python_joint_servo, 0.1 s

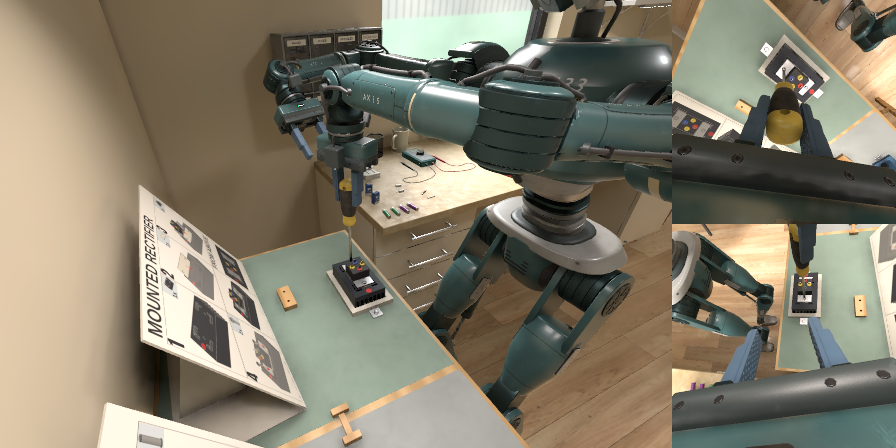R joints 113 72 -112 94 -36 86 -86, 406 -285 265, -19 70 -68, 97 26 -1, 54. L joints 99 -6 -91 76 100 -91 109, 410 -119 220, 0 1 -100, -45 89 1, 32. Torso joints 419. Base. Camera 647 416 528, -31 -79 -54, -92 39 -5
right.servo_j([1.964, 1.254, -1.959, 1.636, -0.635, 1.493, -1.509])
right.gripper.move(0.054)
left.servo_j([1.732, -0.110, -1.586, 1.329, 1.738, -1.583, 1.908])
left.gripper.move(0.032)
torso.move(0.419)
base.move(0.000, 0.000, 0.000)

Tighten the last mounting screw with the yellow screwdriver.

right.servo_j([1.963, 1.253, -1.960, 1.635, -0.635, 1.492, -1.511])
left.servo_j([1.727, -0.110, -1.601, 1.332, 1.738, -1.566, 2.091])
left.gripper.move(0.001)
